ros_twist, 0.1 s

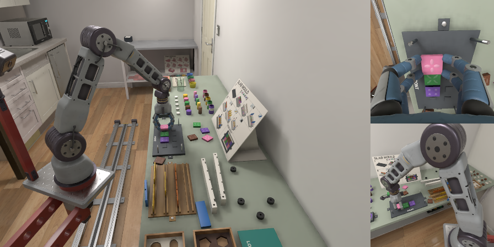R 768 -219 44, 0 -1 -100, 44 -90 0, 40, tips 18 -28 146, 18 27 146, -18 28 146, -18 -28 146. Base. Camera -228 -739 708, 80 32 -50, 36 -93 -1

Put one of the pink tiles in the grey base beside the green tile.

twist: {linear: {x: 0.001, y: 0.000, z: -0.042}, angular: {x: 0.00, y: 0.00, z: -0.04}}
gripper: {position: 0.025}
thumb: {thumb_x: 0.000, thumb_y: 0.000, thumb_z: 0.000}
index: {index_x: 0.000, index_y: 0.000, index_z: 0.000}
middle: {middle_x: 0.000, middle_y: 0.000, middle_z: 0.000}
ring: {ring_x: 0.000, ring_y: 0.000, ring_z: 0.000}
cmd_vel: {linear: {x: 0.000, y: 0.000}, angular: {z: 0.00}}
